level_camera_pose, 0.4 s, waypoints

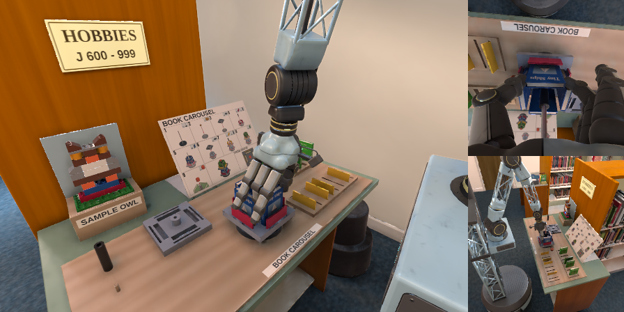R 87 355 505, -9 99 6, -74 -2 -68, 69, tips 0 -48 175, 30 100 175, 0 44 178, -30 103 173. Camera 499, -2 43 90, 100 5 0
R522589376491599506426498432069t500500500i500500500m500500500r500500500

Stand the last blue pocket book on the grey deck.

R522590376491599506426498432055t500522496m500469493r500506496
